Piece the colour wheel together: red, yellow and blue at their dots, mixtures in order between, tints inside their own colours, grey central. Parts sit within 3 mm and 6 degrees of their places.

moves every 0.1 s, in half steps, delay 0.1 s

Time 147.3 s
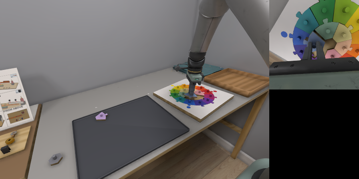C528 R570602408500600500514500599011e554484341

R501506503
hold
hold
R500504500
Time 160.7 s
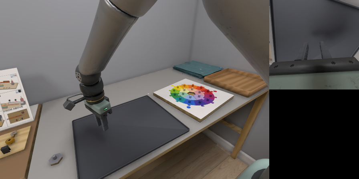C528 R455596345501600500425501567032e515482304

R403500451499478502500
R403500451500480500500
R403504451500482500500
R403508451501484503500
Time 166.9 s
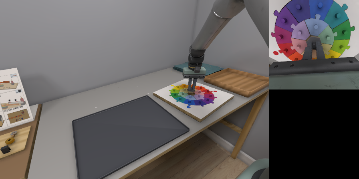C528 R576601420500600500402500518010e571487348

R500506500
hold
hold
R500504500
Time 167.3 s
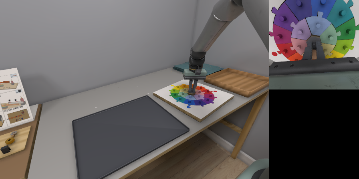C528 R577603420500600500402500518010e572488349

R500508500
R500512500
R500512500
R500512500
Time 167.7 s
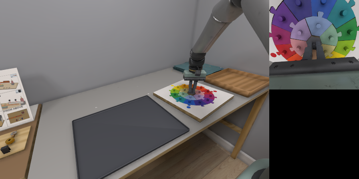C528 R577605420500600500402500518010e572489350

R500512500
hold
hold
hold
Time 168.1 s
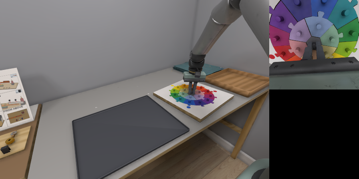C528 R577607420500600500402500518010e572490351

R500500500500500500521
hold
hold
hold
R500492500
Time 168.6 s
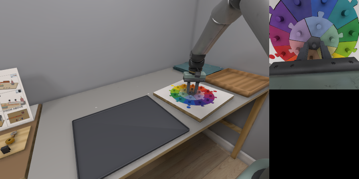C528 R577607420500600500402500518031e572490351

R500474500
R500450500
R500426500
R500408500500500500540
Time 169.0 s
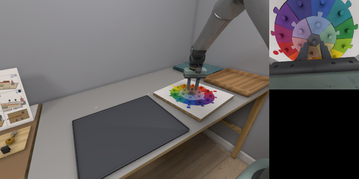C528 R577599420500600500402500518031e572487348

R500400500500500500540
R501406498498500499540
R500416500498500499539
R500434500
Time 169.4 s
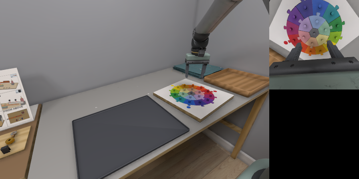C528 R577578420500600500402500518071e572479340

R500456500
R500476500
hold
hold
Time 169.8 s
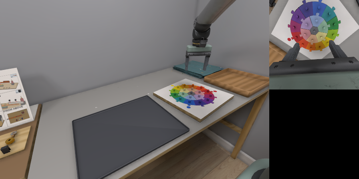C528 R577569420500600500402500518098e572477336

hold
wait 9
R500498500
hold
hold
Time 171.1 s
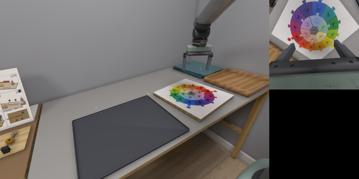C528 R577569420500600500402500518110e572477336

hold
hold
hold
hold
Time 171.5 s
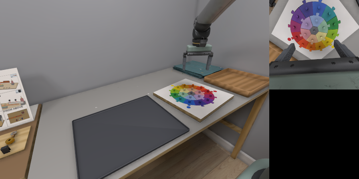C528 R577569420500600500402500518110e572477336

done
